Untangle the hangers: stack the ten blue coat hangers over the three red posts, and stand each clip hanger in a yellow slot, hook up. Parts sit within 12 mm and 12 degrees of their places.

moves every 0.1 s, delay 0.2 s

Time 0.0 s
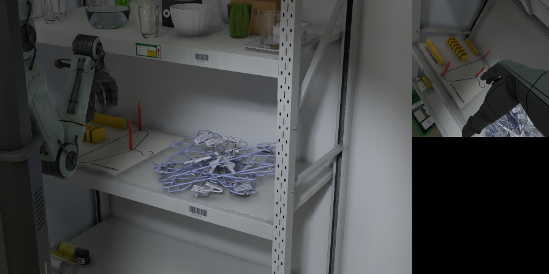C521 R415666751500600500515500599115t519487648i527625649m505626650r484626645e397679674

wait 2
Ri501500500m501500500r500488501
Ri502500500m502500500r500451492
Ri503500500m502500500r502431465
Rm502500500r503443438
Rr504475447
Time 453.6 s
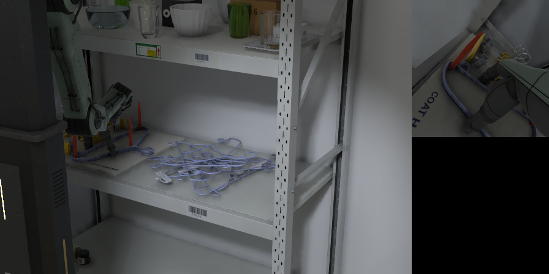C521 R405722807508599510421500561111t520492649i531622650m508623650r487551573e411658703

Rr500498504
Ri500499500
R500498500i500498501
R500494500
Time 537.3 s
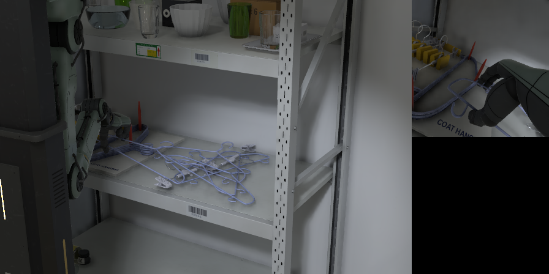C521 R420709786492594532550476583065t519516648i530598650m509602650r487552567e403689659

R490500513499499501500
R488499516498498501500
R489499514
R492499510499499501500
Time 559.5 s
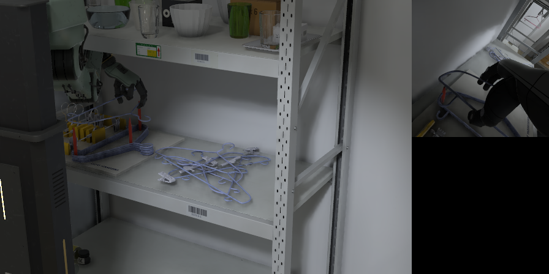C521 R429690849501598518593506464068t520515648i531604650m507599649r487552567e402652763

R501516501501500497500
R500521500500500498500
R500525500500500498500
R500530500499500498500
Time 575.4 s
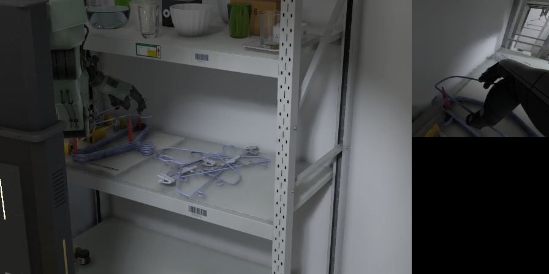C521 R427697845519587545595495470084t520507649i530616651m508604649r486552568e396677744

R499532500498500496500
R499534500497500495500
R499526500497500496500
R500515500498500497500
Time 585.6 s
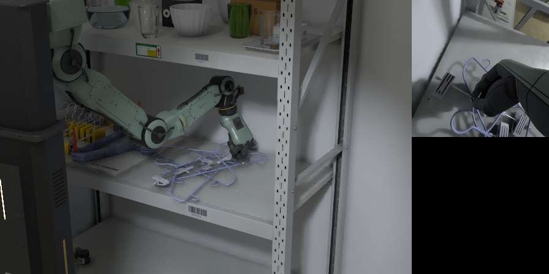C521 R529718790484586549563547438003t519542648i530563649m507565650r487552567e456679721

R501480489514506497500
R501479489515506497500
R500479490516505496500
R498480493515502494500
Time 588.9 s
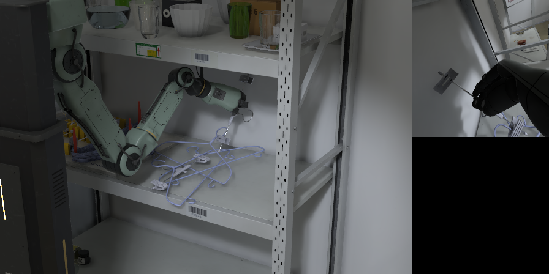C521 R532676800534552578586518451002t520543648i530564650m510564649r487552567e441691714

R520504500505496511500
R517502494503498508500
R515502486501500507500
R514501481500501506500
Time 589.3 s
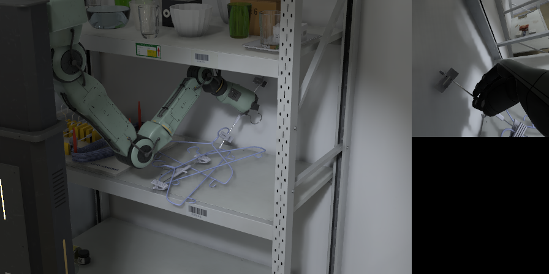C521 R541678801521551583584534458002t520542648i530564650m510563649r487552567e450687714

R513502478499501505500
R513501478499501505500
R512501480499501505500
R512501481499501505500t502523492i498489496m497488494
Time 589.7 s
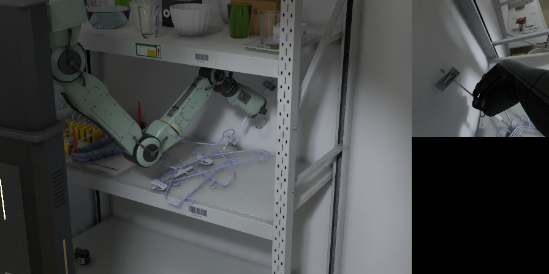C521 R547678793518553583580541457000t520544648i530564650m510562648r487552567e455686711

R510501485500501504500
R507500489500501503500
R504501494t502517493i498491496m500493497
Rm500493497
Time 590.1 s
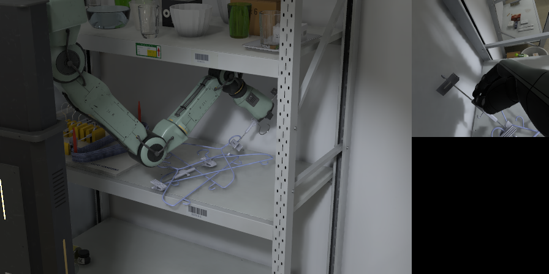C521 R552679785515554583577546455000t520551646i530561649m507559647r487552567e459684709

hold
Ri497491496
hold
Rt502516493
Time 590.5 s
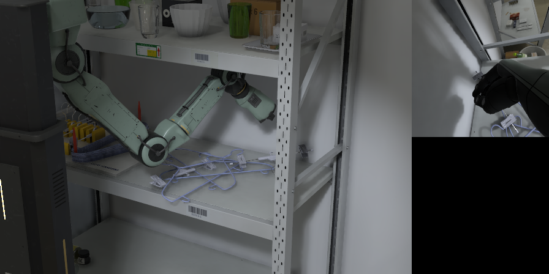C521 R553679784515555582576547455000t520551647i531561649m508559648r487552567e459684709

R503502500498500500500t500508497i500495499m499497499r499501498
R508505499495500501500t499501499i501499500m499500500r500501497
R513510501490501502500t499496500i501501500m499502501r500501499
R518516503485502503500i500501500r500499503
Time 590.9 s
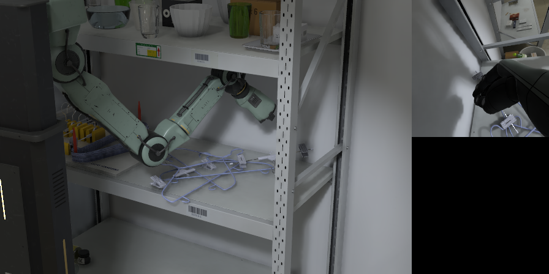C521 R554680784515556581576546454000t520551647i531561649m508559648r486552566e460683709

R519519508483503503500r500498505
R516520512484506502500t500504499i499498499m500499499r500498506
R514521514485509499500t501513496i498493497m500494497r500499503
R513522516487510495500t499496502i500500501m501502501r500498510
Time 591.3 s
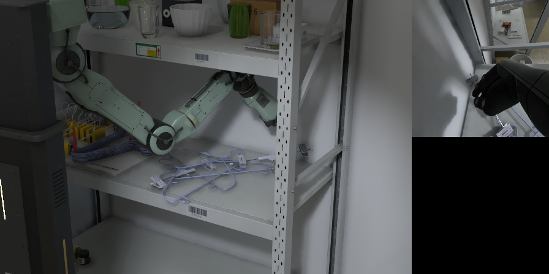C521 R561688786515573566572538442000t520547647i531562649m507561649r486551569e466673718

R513522515490511493500t499497502
R513521512492510492500t499498502r500499506
R513518510493509491500t500502501
R510515507494508491500t501504500m500499500
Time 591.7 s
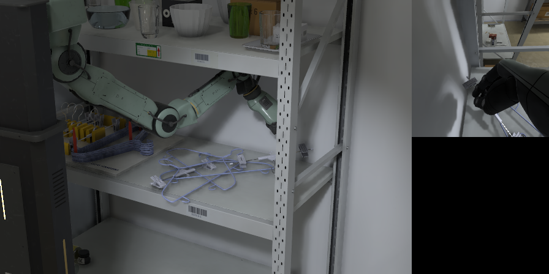C521 R568698791528582549564522426000t519546648i531562650m508562649r486548579e467664728

R508513503495507492500t501506498i499497499m500497499r500500499
R508513503496507492500t502514495i498492497m499492497r500500497
R508510502497506493500t502514495r500500496
R505506501497504496500t500505499i500497499m500497499r500500496
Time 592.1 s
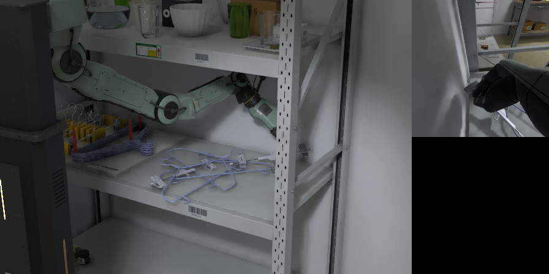C521 R573705793543582538557508418000t519549648i530561650m508562650r486548579e468656735

R503503500498502498500t500501500i500500499m500500499r500500497
R503501501498502498500m500500499r500500497
R502502500t500502499i500499500r500501497
R500500500499501499500e509466511
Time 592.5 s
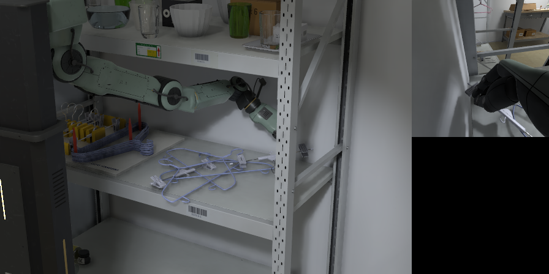C521 R576708793550581532553501415000t519549648i531561649m508561649r486548574e470645739

Rr500501500e507470508
Ri499498499
R501499500
R500500500
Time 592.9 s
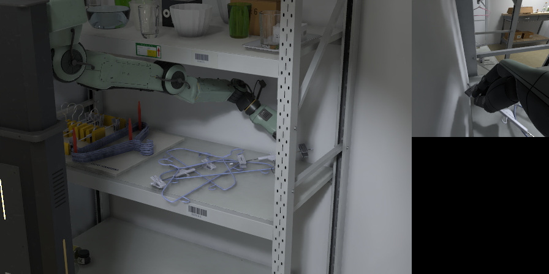C521 R577709793551580530552499415000t519549648i531561650m508561649r486549572e472638742

hold
hold
hold
Rt501502500i500499500m500499500r500500501
Rt501497500i500505500m501505500r500499502
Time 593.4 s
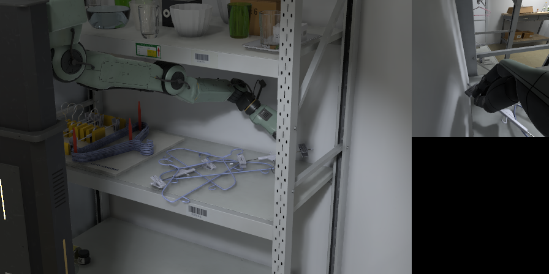C521 R577709793551580530552499415000t519549648i531561650m508561649r486550573e472638742

Rt500488501i502514501m501512501r500499505
Rt500482501i501513500m500513500r500499506
Rt500486500i500515500m500514500
Ri499509500
hold
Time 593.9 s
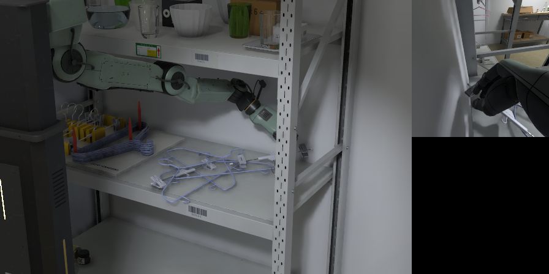C521 R577709793551580530552499415019t519535649i532574650m508574650r486548578e472638741

hold
hold
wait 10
R500498500e496515495
R498495499e491533491
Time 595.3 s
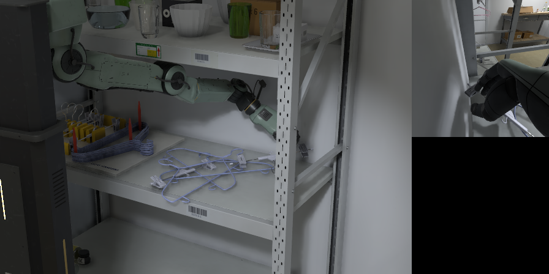C521 R577709793551580530552499415031t520531648i531581650m508581649r486548579e472638741

R495493497e488537488
R492489495
R491487494
R491486495
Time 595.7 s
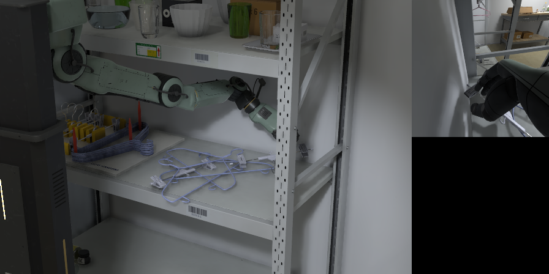C521 R575706792551580530552499414031t520531648i531581650m508581649r486548579e467653737

R490479494
R490473494
R492478495
R496487498
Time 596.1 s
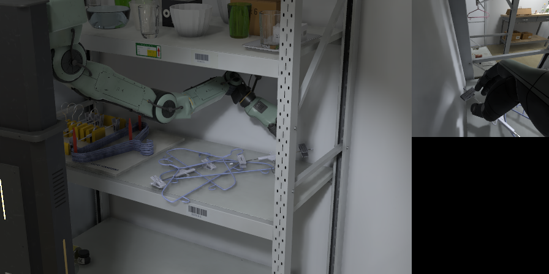C521 R571698790551580530552499415031t520531648i531581650m508581649r486548579e463662734

R499495500
hold
hold
R500499500
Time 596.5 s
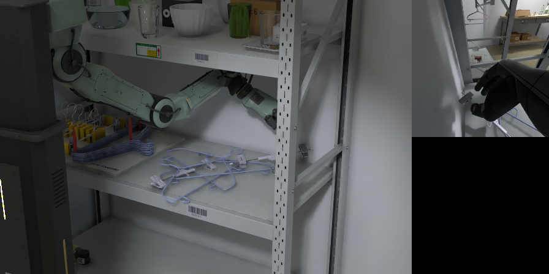C521 R569693789551580530552499415031t520531648i531581650m508581649r486548579e463662734

hold
hold
R500502498501501501500t500503500i500496499m500498500
R499505496504502503500i500498500m500499500
R498513491510505507500t501510498i499495499m499496499r500500498
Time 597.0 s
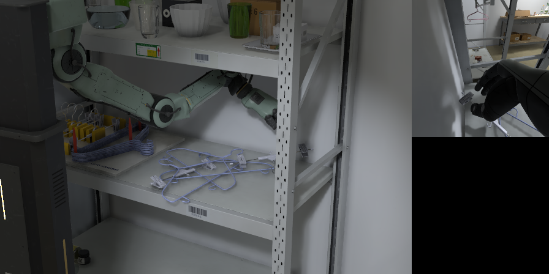C521 R569693789551580530552500414030t520531648i531581650m508581649r486548579e463662734

R496521485515509511500t500501500i500499500m500498500r500500501
R496525483518511513500t500504499i500497499m500498499r501500500
R496525483519511513500t500510498i499494499m500495499r500501497
R495525484518510513500t500499500i500501500m500501500r500500501
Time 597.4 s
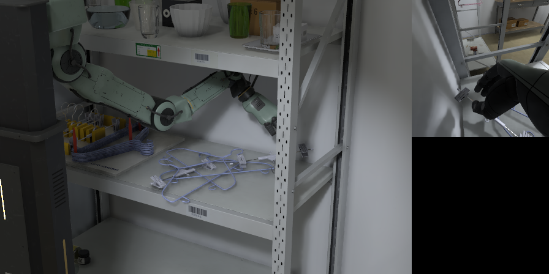C521 R567700784545580540541521411021t520537648i530577650m508578649r487548579e465666728

R495523485517509512500t500503500i500499500m500498500r500500499
R497516489512507509500t499492502i501504501m500502501r500500502
R499508494506503505500r500500501
Rm500502501
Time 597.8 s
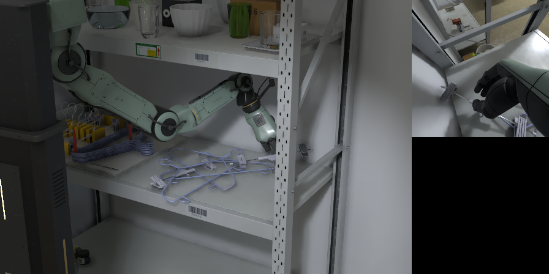C521 R565710778538575554521550416015t520541647i530575649m508576649r487549578e467671720

R499501499500500501500
hold
hold
R503504504
